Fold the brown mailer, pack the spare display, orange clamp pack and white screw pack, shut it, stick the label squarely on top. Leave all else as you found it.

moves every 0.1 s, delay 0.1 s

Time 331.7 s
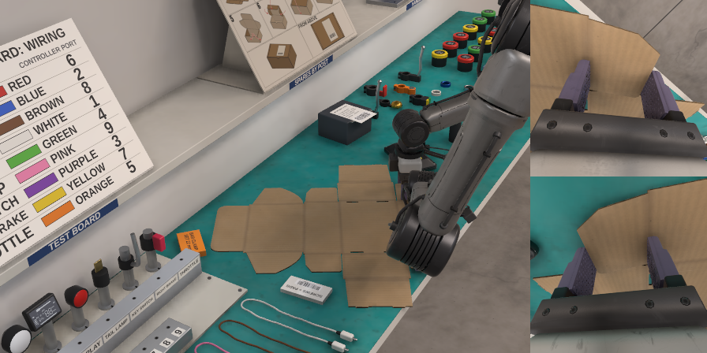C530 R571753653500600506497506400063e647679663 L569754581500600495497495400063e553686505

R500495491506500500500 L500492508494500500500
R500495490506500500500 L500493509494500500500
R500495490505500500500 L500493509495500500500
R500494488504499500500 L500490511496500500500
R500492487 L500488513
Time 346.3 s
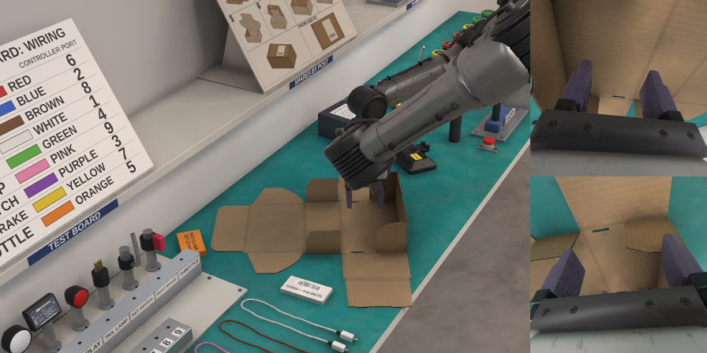C530 R544735647502600500600498497094e616668677 L543734617499600500400499504059e528663540

L539495498
L530515498
L517532499
L503541499
L494535499
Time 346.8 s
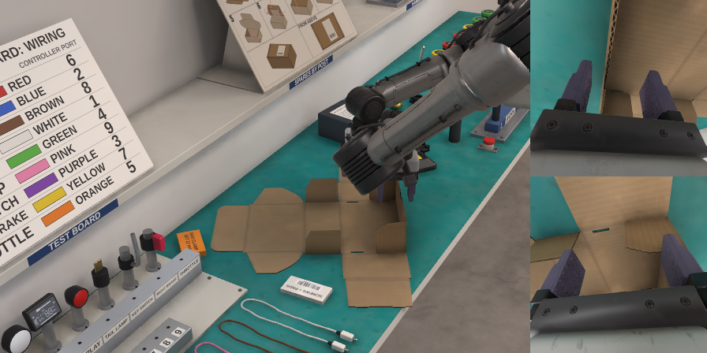C530 R544735647502600500600498497094e616668677 L558737616500600500400500504059e535667542

L491524499
L491518498
R500504499 L493515497
R498500499 L495511497
R492495500
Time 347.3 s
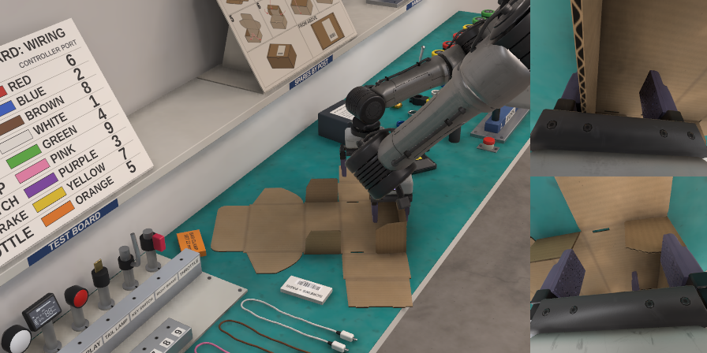C530 R544735647502600500600498497094e616667677 L556749616501600500400501504059e539670543

R475494500
R459496501
R453500501
R456506501500500499500
R466520500500500497500
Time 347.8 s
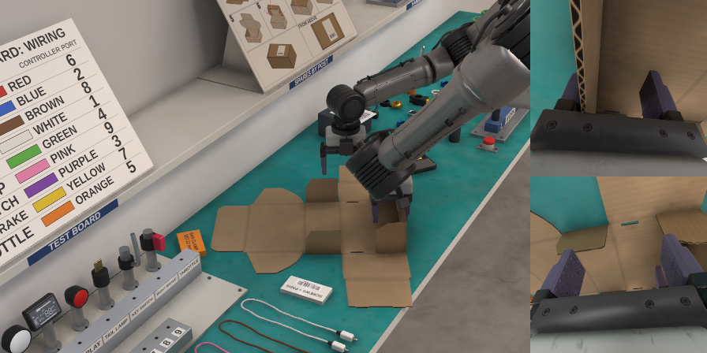C530 R527734647501600500600499497094e600667670 L556749616502600501400501504059e539670543

R477532500500500495500
R487532500500500495500
R492523501501500497500
R497512501501500498500
R499504500
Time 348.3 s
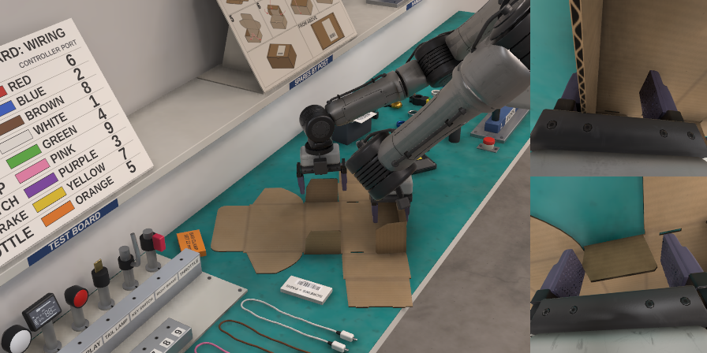C530 R518747648508600500600492497094e588668658 L556749616501600501400501504059e539670543

hold
hold
R502500500
R504500500
R505499500
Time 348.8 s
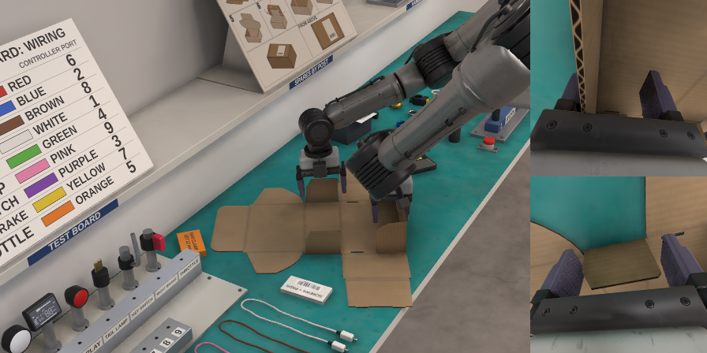C530 R518749648509600500600491497094e588668658 L556749616502600501400502504059e539670543

R506498499
R508497500
R510495500
R512493500
R513493499
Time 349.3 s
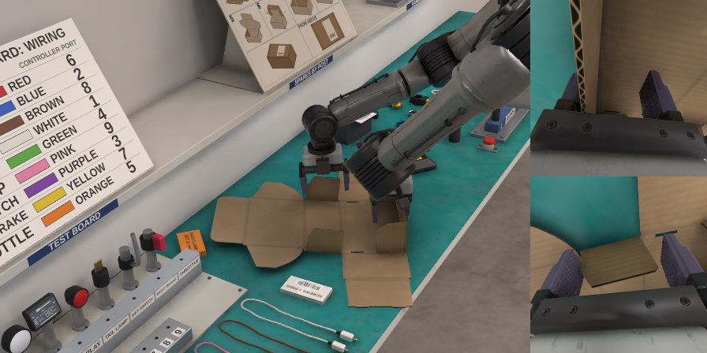C530 R520745648507600500600493496094e592668662 L556749616501600501400501504059e539670543

R515492500
R517491500
R519492499
R521493499
R522494499
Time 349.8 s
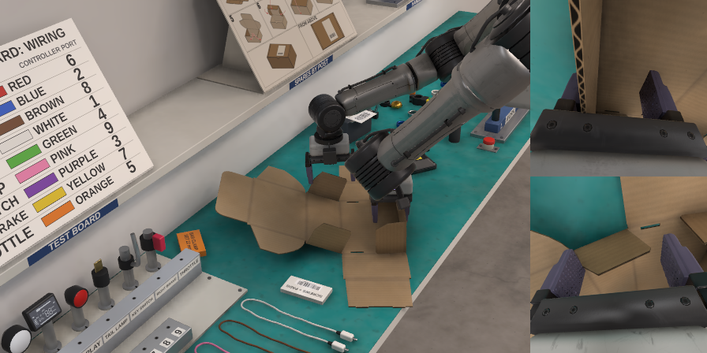C530 R524739647506600500600494496094e597668667 L556749616501600501400501504059e539670543

R523495499
R524496499
R526498499500500497482
R526501499
R525504499500500498500
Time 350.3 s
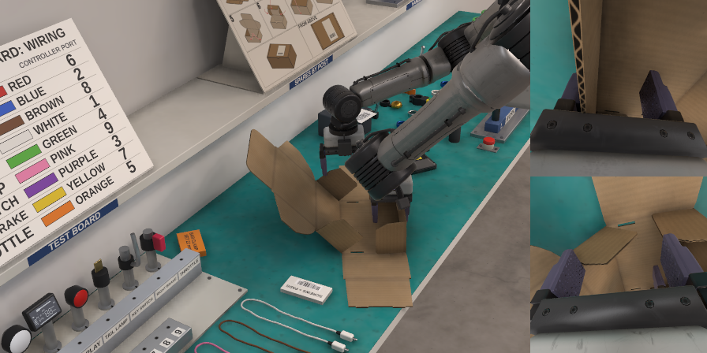C530 R533733647506600500600494496094e606667673 L556749616501600501400501504059e539670543

R524507499500500500500
R522510498500500502500
R519511498500500502500
R516512498500500501500
R513511499
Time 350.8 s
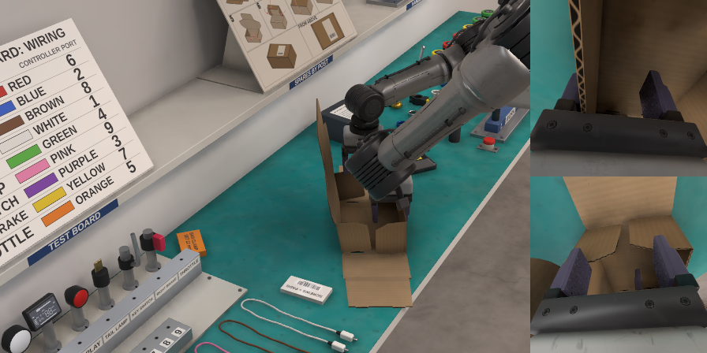C530 R543734647499600500600501496076e617667677 L556749616502600501400502504059e539670543

R512510499
R511510499
hold
hold
L499501497499499501500e497497501
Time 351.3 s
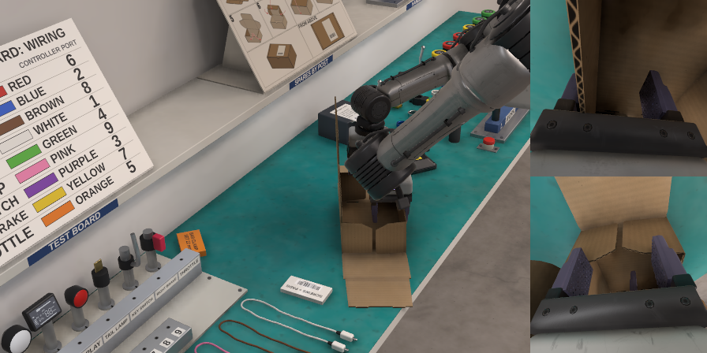C530 R545735647498600500600502496073e619667678 L555749616501600501400501504059e540670543

L502489498e492495500
L505469499e485491497
L505451497500499500500e479487493
L502452487500494500500e478488484
L501462474500488500460
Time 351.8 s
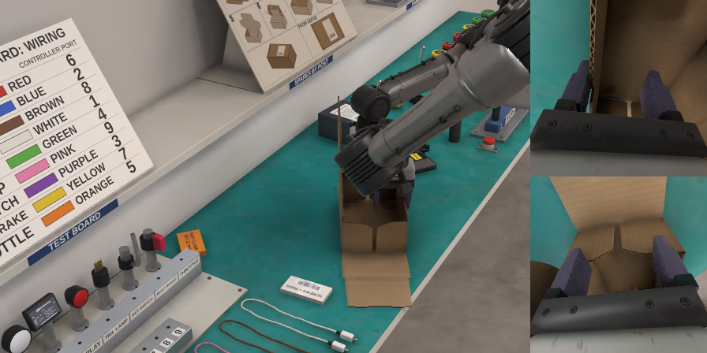C530 R546735647500600500600500496076e619667678 L556737616500600500400500503059e533667541

L498481457499481500460
L497497446499475499460
L496504441500472499500
L496505441500472500500
L496505442499473500460e502505441
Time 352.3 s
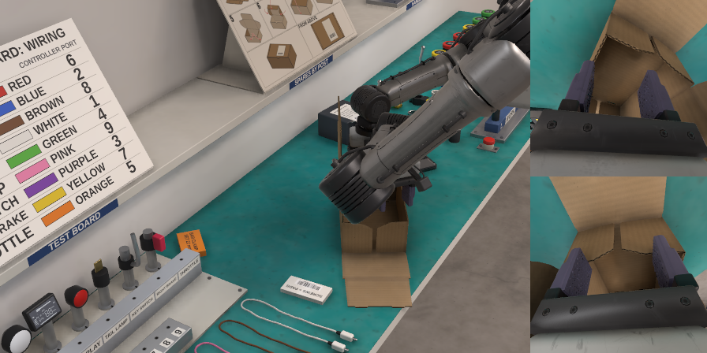C530 R546735647500600500600500496076e619667678 L553728590500600501408500461045e527670510

L496506442499473500460e505501441
L494508444500471500500e509499442
L493512446500470499500
L490517453500469499500
L488522458499469500500
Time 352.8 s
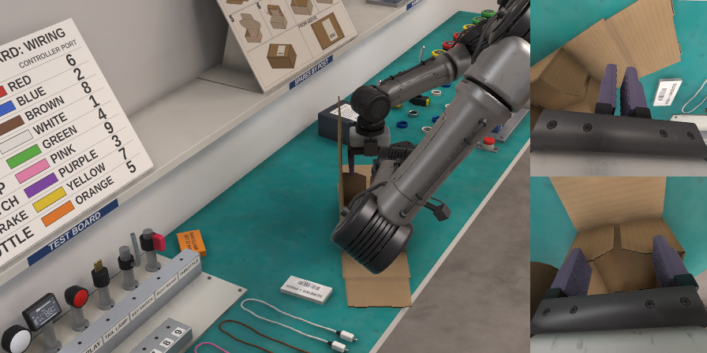C530 R546735647500600500600500496076e619667678 L549732561500600500442501419000e533669480

L487524460499469500500
L487524462500469500500
L490520468500475500500e511495476
L493514477500482500500
L497507489500491500500
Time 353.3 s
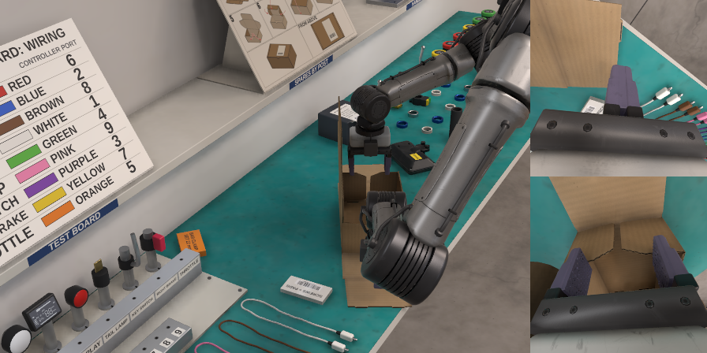C530 R546735647500600500600500496076e619667678 L543743543500600500488500401000e539668466

hold
L502500500500500500500
hold
L501503499
L501517499
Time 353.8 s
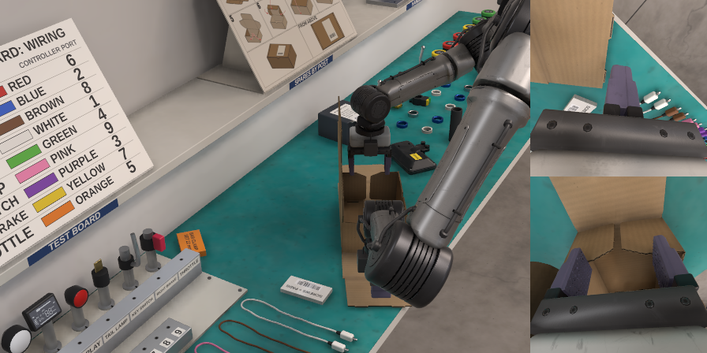C530 R546735647500600500600500496076e619667678 L541745540500600500497500400000e540667464

L501530499
L502526499
L502514500
L502508499
L502507500
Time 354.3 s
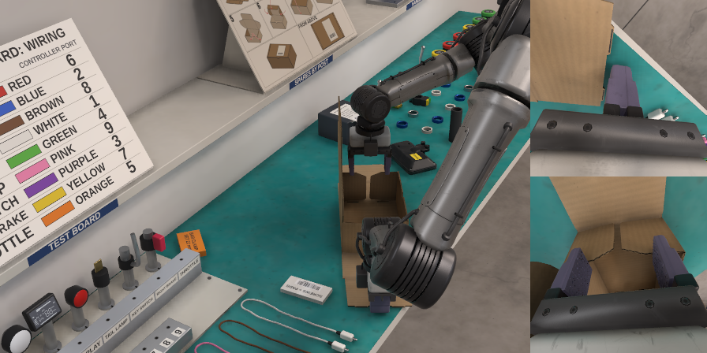C530 R546735647500600500600500496076e619667678 L541755540500600500496500400000e543671468

L502505502
L502502505
L502502507
L502502509
L502502509
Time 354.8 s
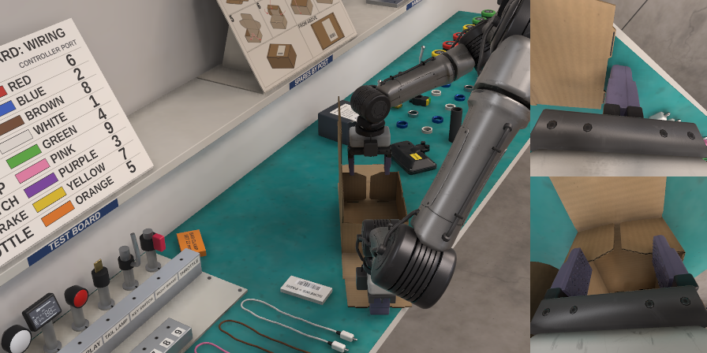C530 R546735647500600500600500496075e619667678 L541756541500600499497499400000e543672469

L503502508
L503502507
hold
L503497507500500500500
L503491507499500500500
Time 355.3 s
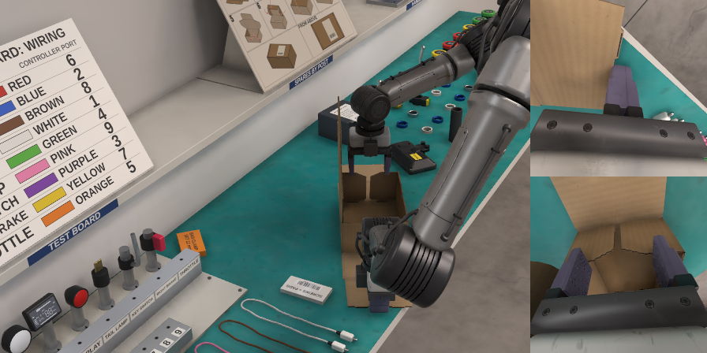C530 R546735647500600500600500496075e619667678 L541756542500600499497499400000e543672470

L503487508498501500500
L503487508498501500500
L503488509498500500500e493498507
L503489509498500500500
L503489510
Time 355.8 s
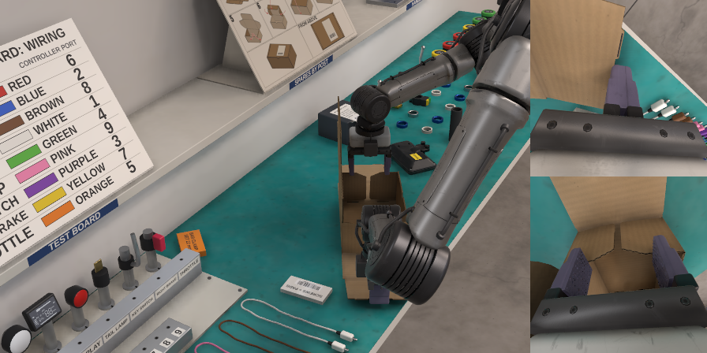C530 R546735647500600500600500496076e619667678 L541750543500600492496492400000e541672472

L503489511502500500500
L503486513507500500500
L503484515511500499500
L503484518513500499500
L503486520514500499540
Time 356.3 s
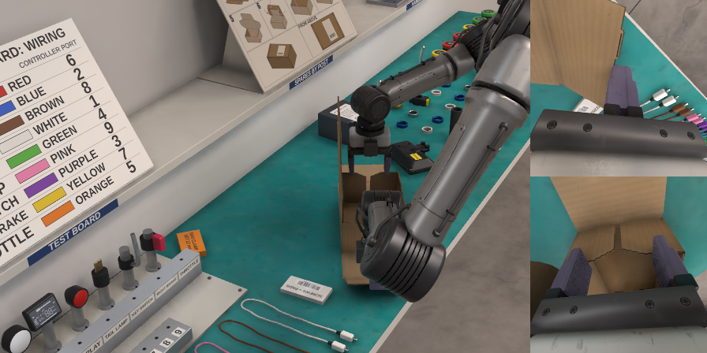C530 R546735647500600500600500496075e619667678 L541743546500600496496496400000e539670471

L503493520517500499540
L503501517519500499540
L503505513519500499540
L502504508519500500540
L502507505519500500540
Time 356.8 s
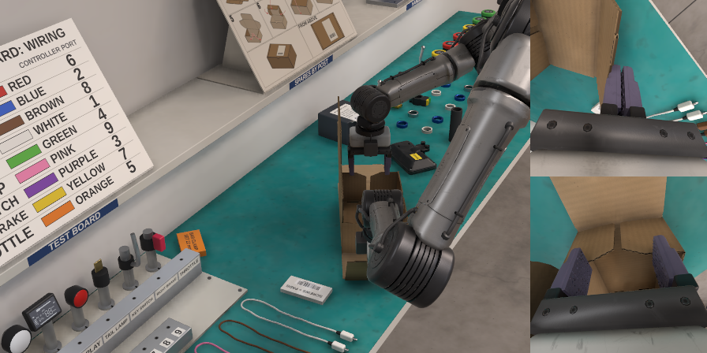C530 R546735647500600500600500496076e619667678 L541740555501596526496526404006e542669465

L502512501518500499540
L502517499516500499540e505498492
L502518499513500499540
L502504504511500500534
L503489510510500500500
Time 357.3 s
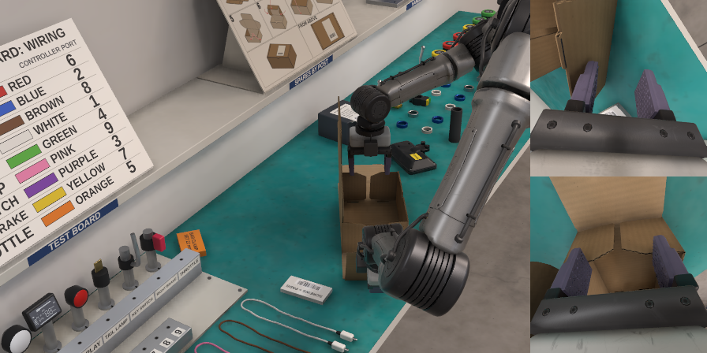C530 R546735647500600500600500496076e619667678 L541747556502583556497556417056e546668459

L503483516509500500500
L503485521509500499500
L503490526508500499500
L503495529506500500500
L503500532504500500500
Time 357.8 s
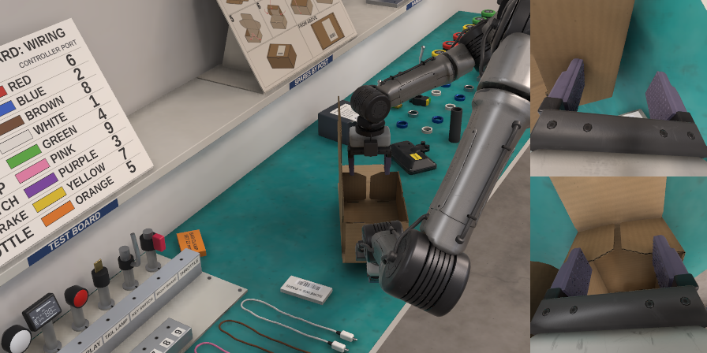C530 R546735647500600500600500496076e619667678 L542740565503573568497568427076e546669461

L503503532501500500495
L503497528499500500500
L503490522498500500489
L502488520495500500500e494505518
L502490521493500500485
